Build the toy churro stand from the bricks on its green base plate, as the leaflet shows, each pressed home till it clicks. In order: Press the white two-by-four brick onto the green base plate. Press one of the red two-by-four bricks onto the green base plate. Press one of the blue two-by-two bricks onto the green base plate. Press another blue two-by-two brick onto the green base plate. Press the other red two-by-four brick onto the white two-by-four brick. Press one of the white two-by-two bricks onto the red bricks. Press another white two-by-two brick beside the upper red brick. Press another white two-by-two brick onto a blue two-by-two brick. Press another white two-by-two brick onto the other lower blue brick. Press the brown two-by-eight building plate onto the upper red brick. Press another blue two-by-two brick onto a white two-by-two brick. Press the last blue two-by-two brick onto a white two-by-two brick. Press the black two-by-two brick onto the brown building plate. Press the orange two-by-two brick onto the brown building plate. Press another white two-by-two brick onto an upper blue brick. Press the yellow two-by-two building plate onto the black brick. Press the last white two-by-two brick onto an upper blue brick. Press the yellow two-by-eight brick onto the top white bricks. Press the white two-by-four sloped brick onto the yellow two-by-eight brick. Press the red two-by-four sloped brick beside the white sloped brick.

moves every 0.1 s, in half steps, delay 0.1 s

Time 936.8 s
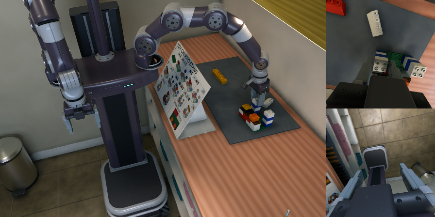C541 R415692443500600500404500473094e396576477 L598725511509600503534500406043e543619516

hold
hold
L498474500
L496452504500502500500
L487452525500514502500
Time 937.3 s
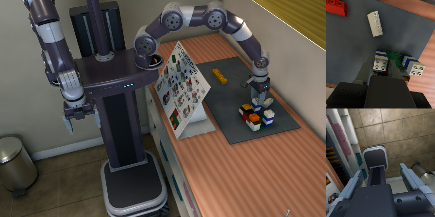C541 R415692443500600500404500473094e396576477 L599722511509600503534500406043e543618517

L476468549500528502500
L473480563502536502500
L473488567502538502500
L471500567502538502500
L471506565502540502500
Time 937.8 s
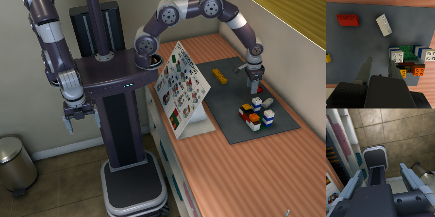C541 R415692444500600500404500473094e396576476 L593716524508600501507501400043e539610524

L473508565502540502500
L471510567502540504500
L471512567502538502500
L471512565502538502500
L471512565504540502500
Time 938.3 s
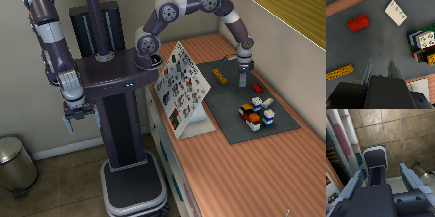C541 R415692444500600500404500473094e396576476 L586719542506600499472501404043e537609535

L471514565504540502500
L471514565502540502500
L469514565502538502500
L471514567502538502500
L471516565504540502500
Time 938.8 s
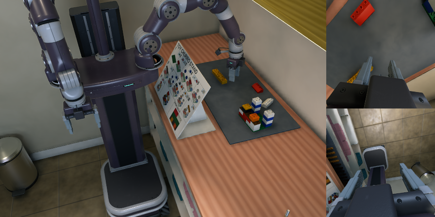C541 R415692444500600500404500473094e396576476 L578723559504600499440501420043e535610545

L471518565504540502500
L471518565502540504500
L471518567502538504500
L471520565504538502500
L471522563504538500500
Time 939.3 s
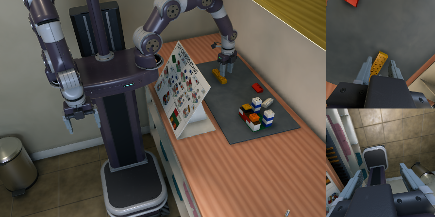C541 R415691444500600500404500473094e396576476 L571728576501600499416500446043e533614556

L472522561502538502500
L478520549502530502500
L485518533502520502500
L493510516502510500500
L496502504
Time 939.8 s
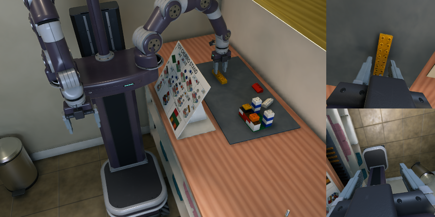C541 R415691444500600500404500473094e396576476 L565734588499600499405499470043e532620565

hold
hold
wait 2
L500498498
L500498496
hold
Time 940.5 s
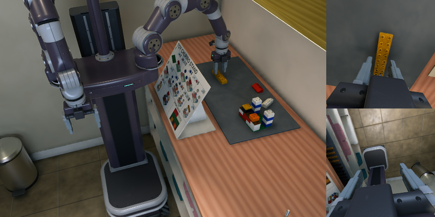C541 R415691444500600500404500473094e396576476 L565734589500600500404500471043e531620565

hold
hold
L498500494500498500500
L496506490500496500500
L496518488
L498528492500498500500
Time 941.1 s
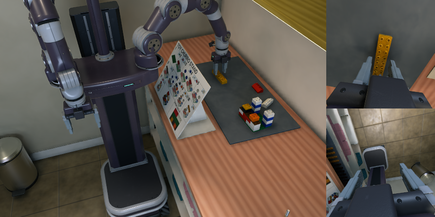C541 R415691444500600500404500473094e396576476 L565735587500600500405500469043e532620565

L498528496
L498520498
L498510498
hold
hold
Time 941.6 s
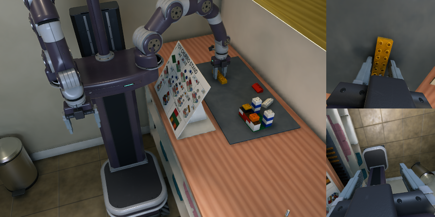C541 R415691444500600500404500473094e396576477 L565741586499600500405499468043e533625565

hold
L498498500500500500460
L498498500500500500460
L498498500500500500465
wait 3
L500472498
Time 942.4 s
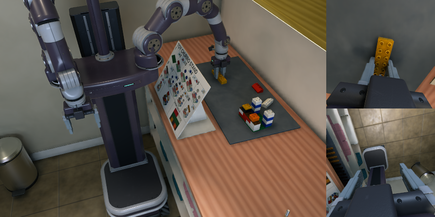C541 R415691444500600500404500473094e396576476 L565741587499600500405499468030e533625565

L502448494
L511438468
L521442437500500500500
L533448415
L540456402
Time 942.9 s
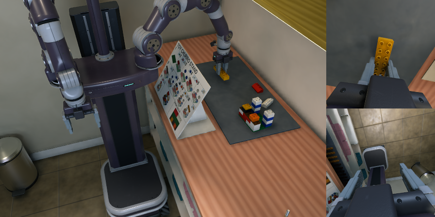C541 R415691444500600500404500473094e396576477 L568730581500600500405500468030e532616560

L542464396
L542466396
L540468396498498500500
L540466396
L542468396
